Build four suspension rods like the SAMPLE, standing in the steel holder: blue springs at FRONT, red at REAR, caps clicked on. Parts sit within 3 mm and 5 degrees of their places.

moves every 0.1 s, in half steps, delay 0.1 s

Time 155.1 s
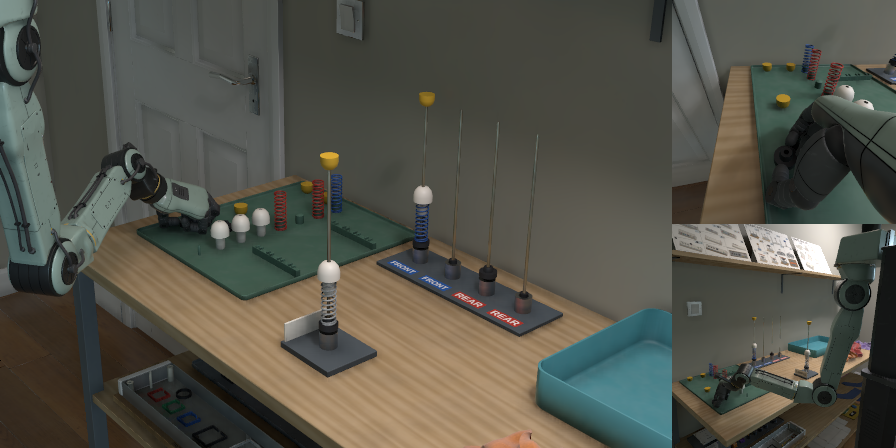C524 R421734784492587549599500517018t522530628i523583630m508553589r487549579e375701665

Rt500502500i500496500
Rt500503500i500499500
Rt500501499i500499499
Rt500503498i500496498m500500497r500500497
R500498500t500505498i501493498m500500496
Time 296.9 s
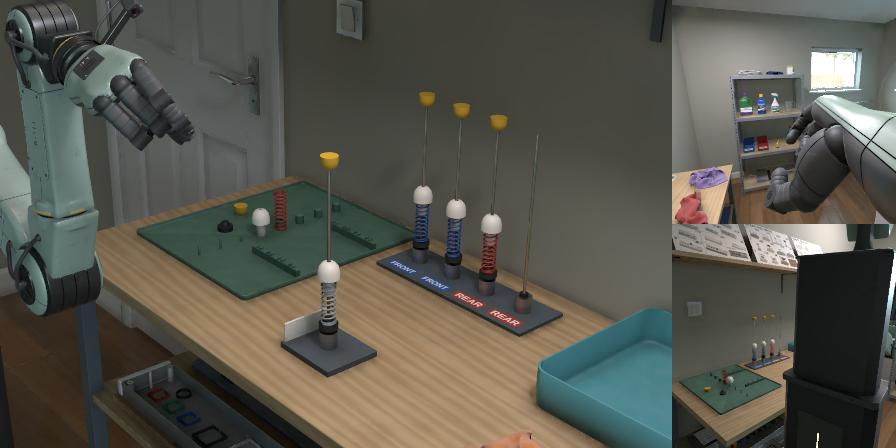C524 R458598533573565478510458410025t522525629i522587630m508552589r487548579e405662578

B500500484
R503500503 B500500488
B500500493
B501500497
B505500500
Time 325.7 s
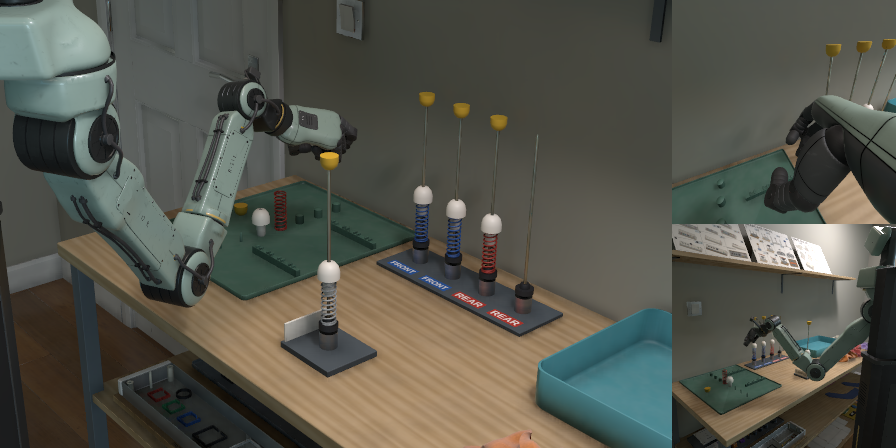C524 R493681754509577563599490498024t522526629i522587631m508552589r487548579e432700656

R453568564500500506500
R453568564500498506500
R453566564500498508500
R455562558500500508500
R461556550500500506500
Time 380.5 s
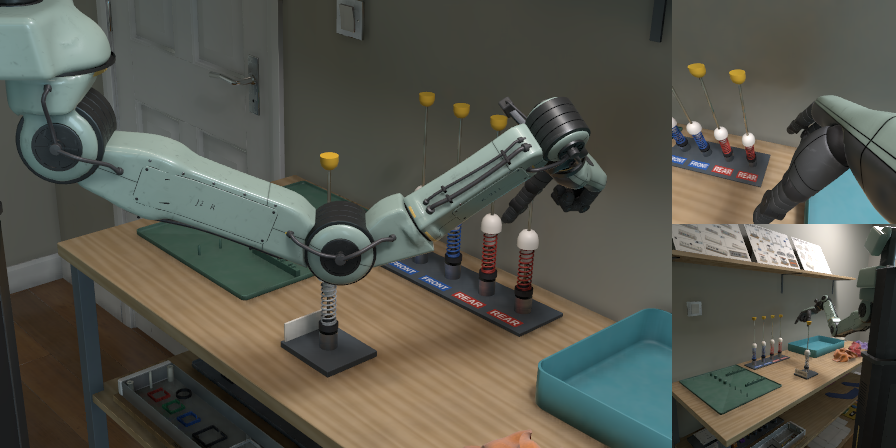C524 R583663643472586542583500556082t520487647i520623649m508553590r487548579e502659599

hold
hold
hold
hold
hold
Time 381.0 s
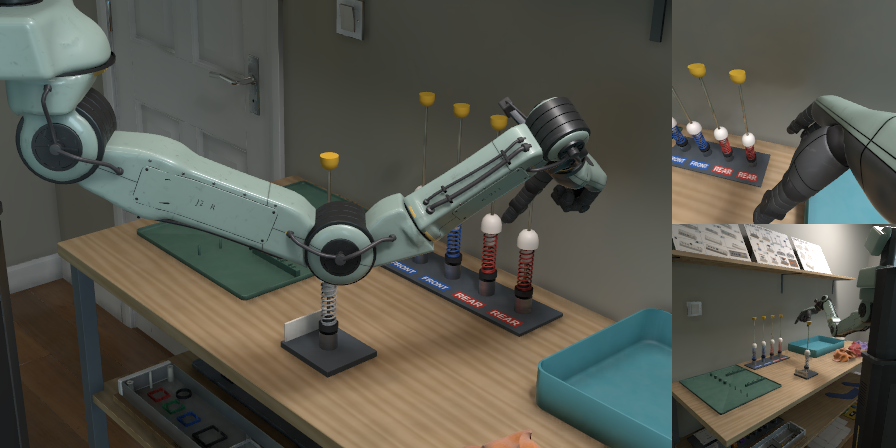C524 R583663643472586542583500556082t520487647i520623649m508553590r487548579e502659599

done
